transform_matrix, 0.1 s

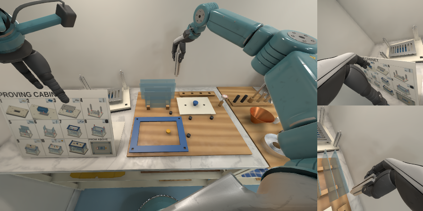R 674 -353 265, -1 0 -100, 99 17 -1, 19, tips 15 29 125, 25 62 126, 7 64 125. L 459 140 343, 0 0 -100, -82 -57 0, 96, tips 15 12 123, 21 -106 124, 4 -106 125. Base. Head -22 46. Camera 159 -30 507, 65 -26 -72, -37 -93 0
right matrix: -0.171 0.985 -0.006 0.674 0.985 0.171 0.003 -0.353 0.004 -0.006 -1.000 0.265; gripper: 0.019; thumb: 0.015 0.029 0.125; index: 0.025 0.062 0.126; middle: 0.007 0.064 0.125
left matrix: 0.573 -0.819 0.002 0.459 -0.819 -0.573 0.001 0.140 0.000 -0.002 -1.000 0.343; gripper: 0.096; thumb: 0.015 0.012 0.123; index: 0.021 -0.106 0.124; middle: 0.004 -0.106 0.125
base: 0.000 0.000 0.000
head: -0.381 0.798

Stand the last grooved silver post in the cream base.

right matrix: -0.170 0.985 -0.004 0.673 0.985 0.170 0.001 -0.353 0.002 -0.004 -1.000 0.266; gripper: 0.004; thumb: 0.017 0.045 0.120; index: 0.023 0.052 0.123; middle: 0.006 0.057 0.123
left matrix: 0.573 -0.820 0.002 0.458 -0.820 -0.573 0.001 0.140 0.001 -0.002 -1.000 0.343
base: 0.013 0.044 0.094
